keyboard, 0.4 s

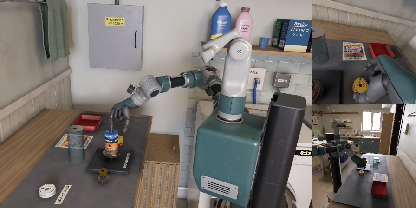R -136 486 1022, -17 94 -29, -84 1 54, 40, tips 15 9 124, 15 84 125, 6 43 74, -10 40 66, -22 39 59. Base. Camera 580, 2 34 94, 100 -5 0

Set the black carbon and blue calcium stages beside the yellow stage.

> a2 r73 s60 x1 little 1 0 1
